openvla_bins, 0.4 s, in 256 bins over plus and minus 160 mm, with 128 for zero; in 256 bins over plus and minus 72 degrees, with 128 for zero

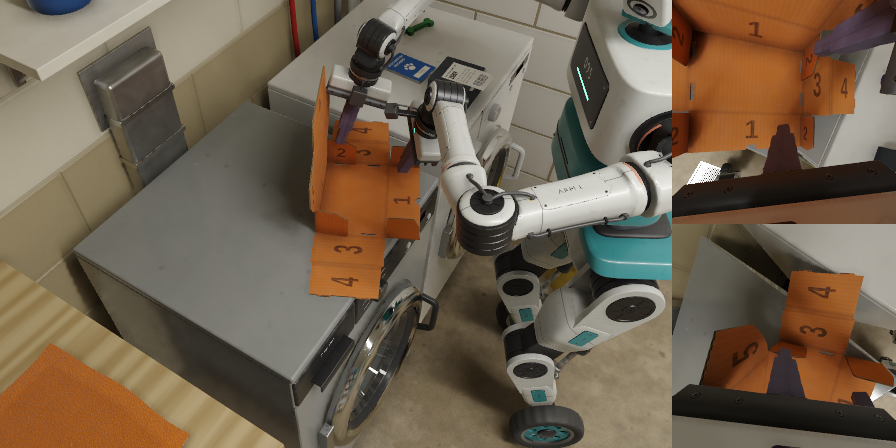R 12 -198 1336, -26 64 72, 96 24 13, 0. L 151 -129 1307, -19 40 90, -8 -92 39, 0. Base. Camera 962, -1 -66 -75

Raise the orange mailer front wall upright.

128 128 128 128 128 128 0 184 113 151 112 138 141 0 128 128 128
